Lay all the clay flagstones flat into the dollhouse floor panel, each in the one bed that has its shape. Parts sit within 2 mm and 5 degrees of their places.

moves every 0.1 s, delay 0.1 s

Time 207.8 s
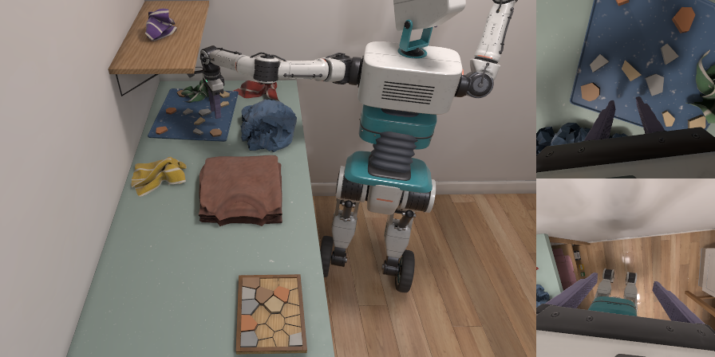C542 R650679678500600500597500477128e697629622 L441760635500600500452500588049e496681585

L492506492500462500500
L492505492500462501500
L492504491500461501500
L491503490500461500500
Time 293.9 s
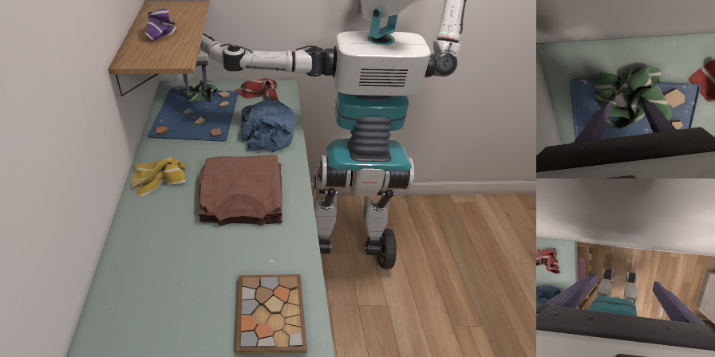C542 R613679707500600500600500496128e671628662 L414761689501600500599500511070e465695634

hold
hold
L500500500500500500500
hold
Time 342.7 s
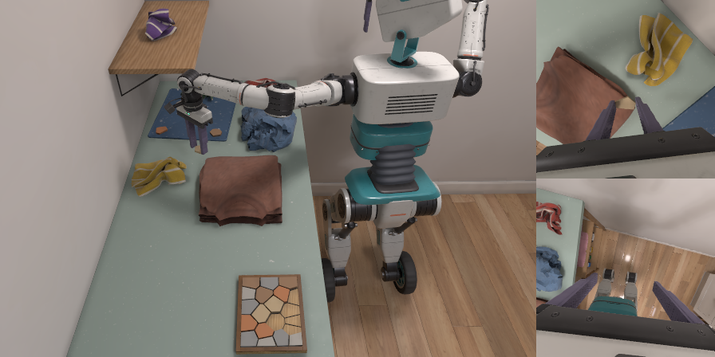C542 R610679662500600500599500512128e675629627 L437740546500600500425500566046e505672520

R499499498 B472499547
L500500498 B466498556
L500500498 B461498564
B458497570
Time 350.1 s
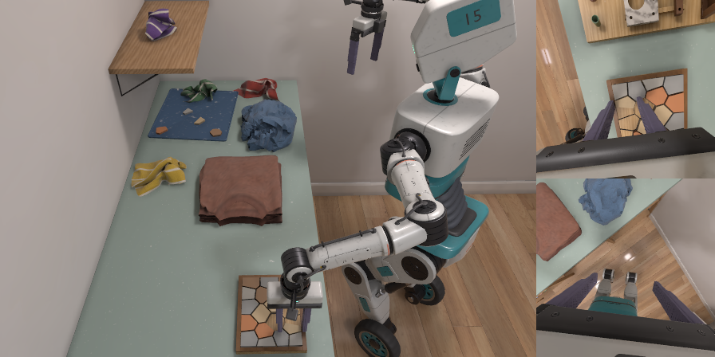C542 R579679587500600500569500572128e651629601 L513764391500600500400500498052e584680408

L500497500500500500469
hold
hold
hold
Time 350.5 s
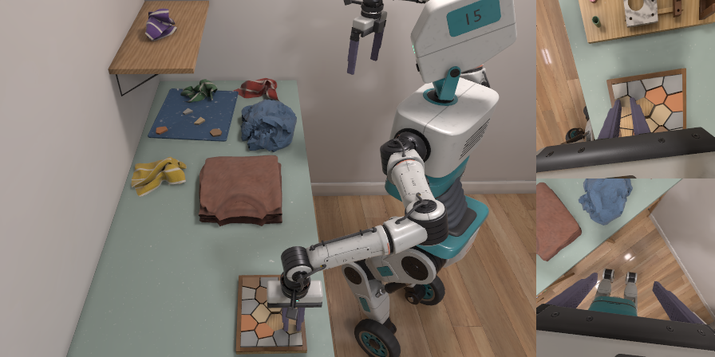C542 R579679587500600500569500572128e651629601 L513763391500600500400500498021e584680408

hold
L500502500
L500503500
L500503500
L500502500
hold
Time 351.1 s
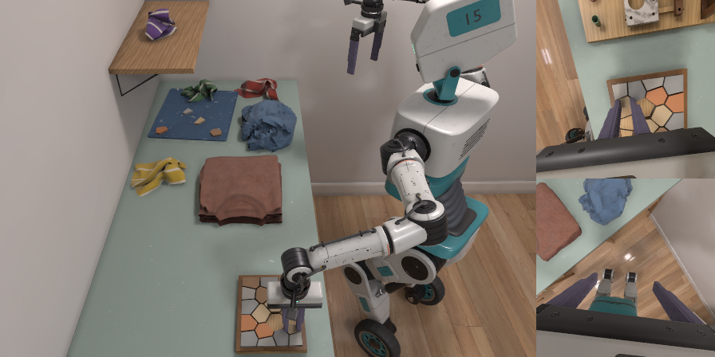C542 R579679587500600500569500572128e651629601 L513764391500600500400500498021e584680408

L500501500
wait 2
L500492502500501500500
L501482506500503500540
L503475517498512500540
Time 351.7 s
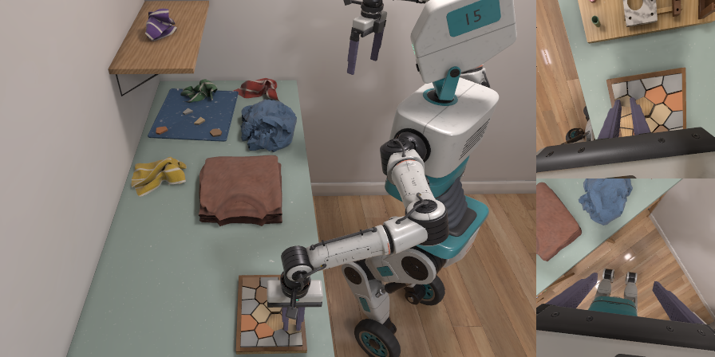C542 R579679587500600500569500572128e651629601 L513762392500600500400500500021e584680408

L503473528497522500540
L501472535497529500540
L499471537497533501532
L498470537497536502500
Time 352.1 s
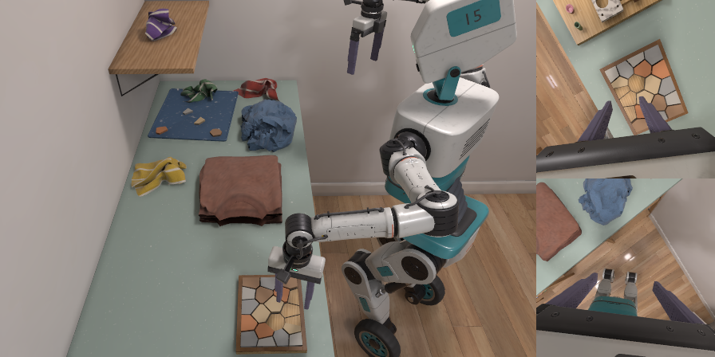C542 R579679587500600500569500572128e651629601 L513750405498600495406500534073e589675409

L498469535497536502500
L500470533497534502500e505508498
L503473531498532502500e504517495
L506476527499527502500e505511497
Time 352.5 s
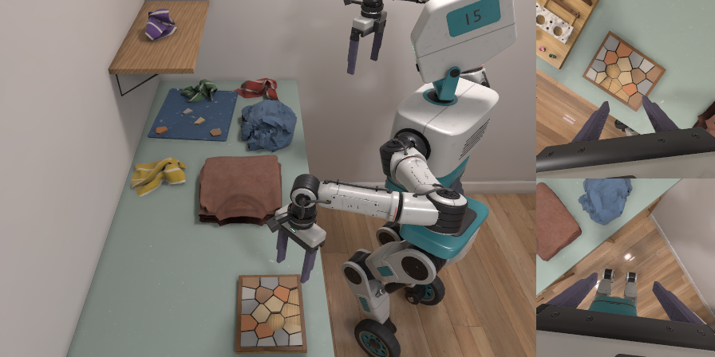C542 R579679588500600500569500572128e651629601 L513737420491599492436500577076e592673409

L508480523500520502500e506505499
L509485517500512501500e506502500
L508491511500506500500e504499501
L505496506
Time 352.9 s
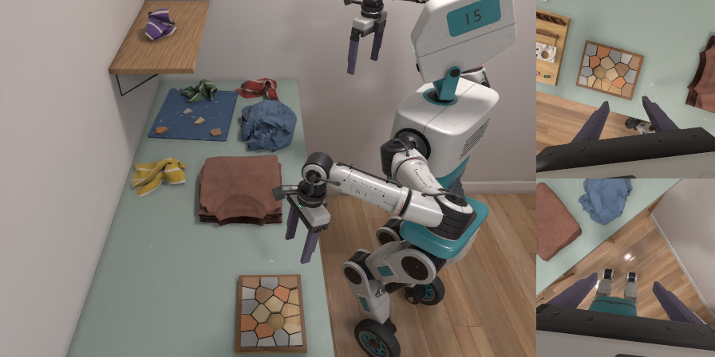C542 R579679587500600500569500572128e651629601 L517729428487599494459500591076e595677409

hold
hold
hold
B502500497
B509500489
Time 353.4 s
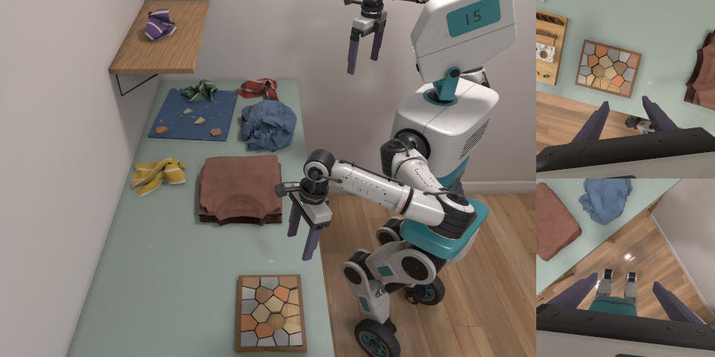C542 R579679587500600500569500572128e651629601 L517728429487599494460500591076e596676409

B518500477
R499501502 L498500502 B527499465
B536498455
L499499502 B543498446
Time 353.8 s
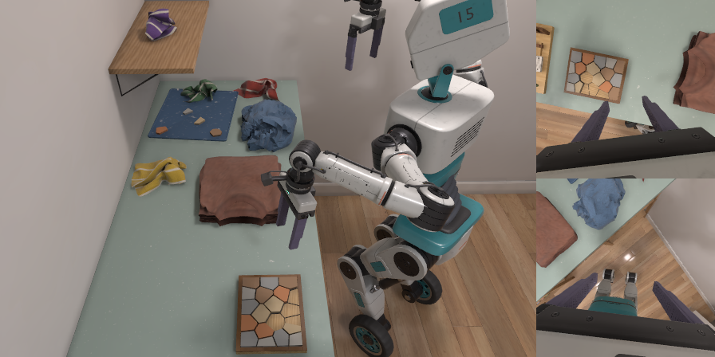C542 R578679596500600500574500567128e651629605 L507728442487599495466500594076e584676417

B549498437
L499500501500501500500 B553497431
R501500501 L500500501 B557496427
B559495424
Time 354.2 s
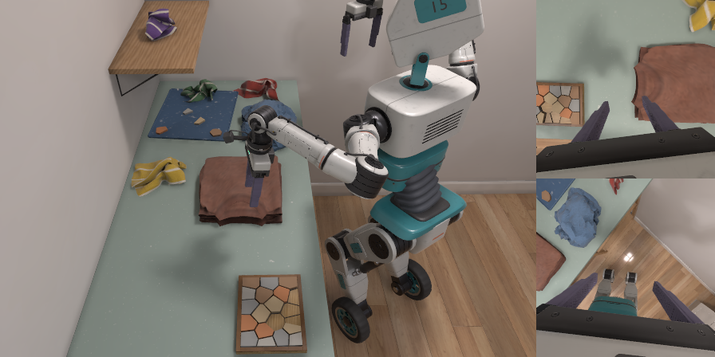C542 R580679622500600500585500553128e653629617 L481728484486599498484500599076e552676445

B560495423
B559496424
B556496427
B552497432
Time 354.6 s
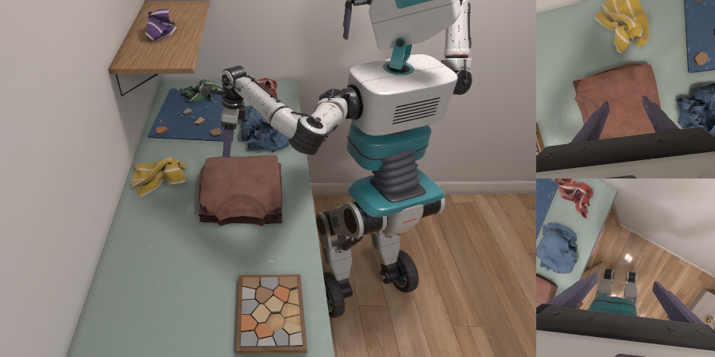C542 R590679653500600500595500531128e660629632 L461728543486599501508500600076e521676488

B547497439
B541498448
L500500499 B533499457
R500500499 L500500498 B524499468
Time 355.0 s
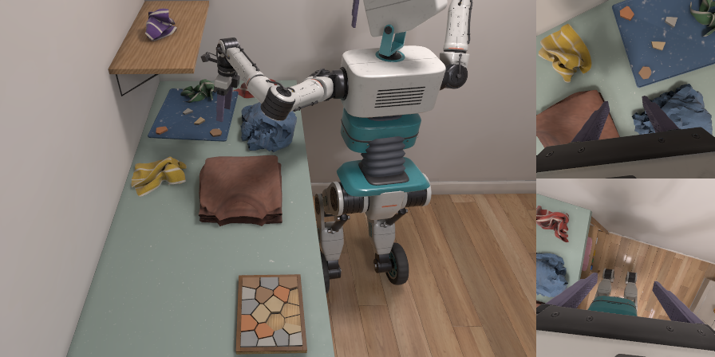C542 R602679677500600500599500513128e667629642 L456728592487599503526500596076e503676527

B515499480
B507500491
R499499499 L500500498
hold
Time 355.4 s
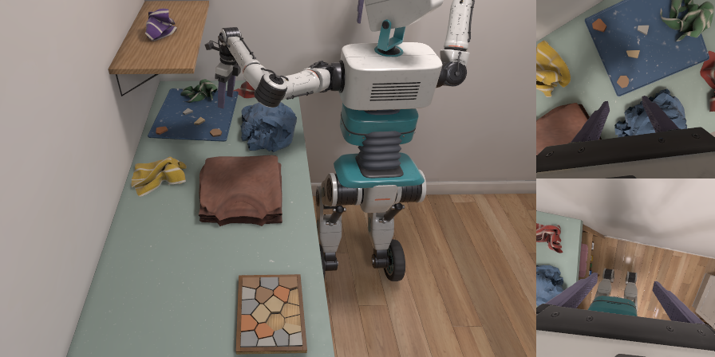C542 R608679684500600500600500506128e670629645 L456728610487599504533500594076e499676542

L500500499500499500500
hold
L500500501500500500500
hold
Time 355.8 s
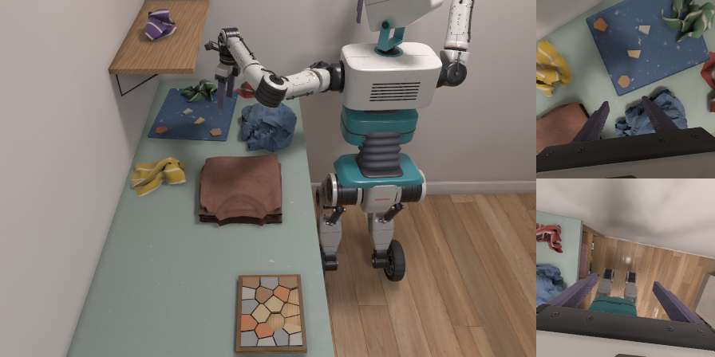C542 R608679684500600500600500506128e670629645 L456728609487599504532500595076e499676541

L500500500
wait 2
Le497507500
Le492517501
Le489525502
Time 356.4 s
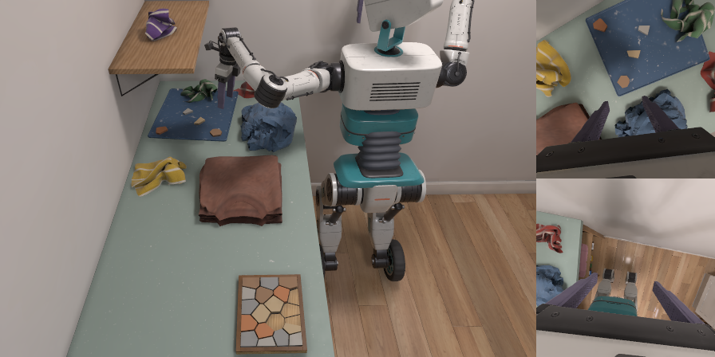C542 R608679684500600500600500506128e670629645 L456728609487599504532500595076e499677541

Le488527504
Le488528505
Le488527507
Le491518507
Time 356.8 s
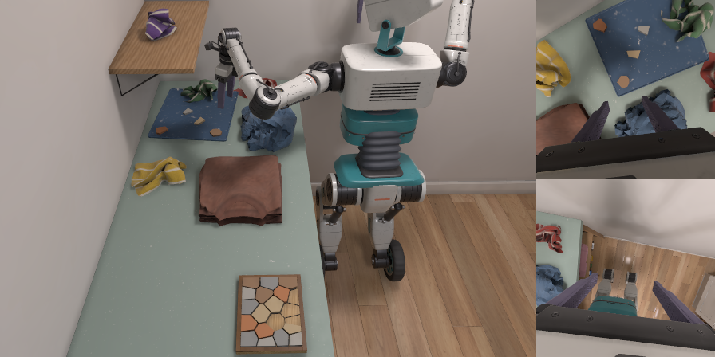C542 R608679684500600500600500506128e670629645 L456728609487599505532500595076e494689542

hold
hold
L501508506e501495499
L501517512e500491501
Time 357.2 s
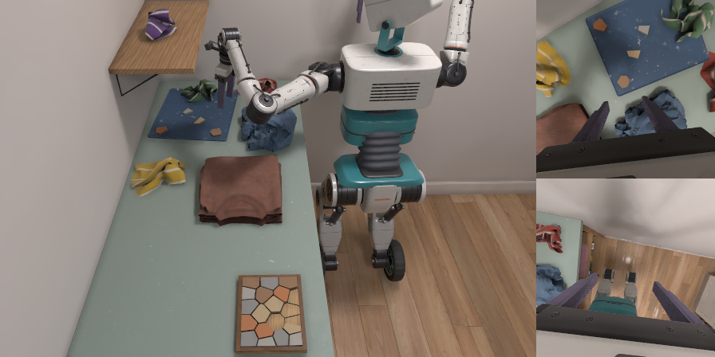C542 R608679684500600500600500506128e670629645 L456728609487599504532500595076e492694544

L498529514e500495500
L492539513e498504501
L480544508
L468544503500501500500
